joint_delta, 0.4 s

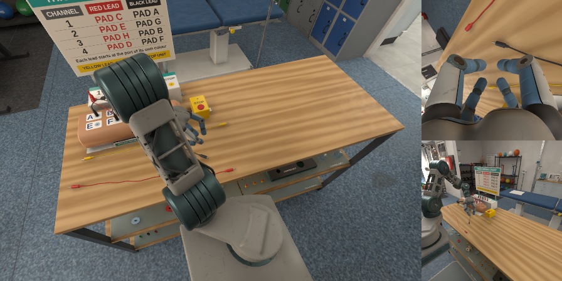R joints -52 31 27 113 51 57 -30, 438 55 909, -25 -55 -79, 93 8 -35, 36, tips 0 -27 157, 27 0 158, 0 28 158, -27 0 158. Torso joints 566. Base. Head -18 56. Camera 8 141 1526, 53 -17 -83, -31 -95 0

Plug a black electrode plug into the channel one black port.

R604343716348673601406501t500500500i500500500m500500500r500500500 B500500500 E501500
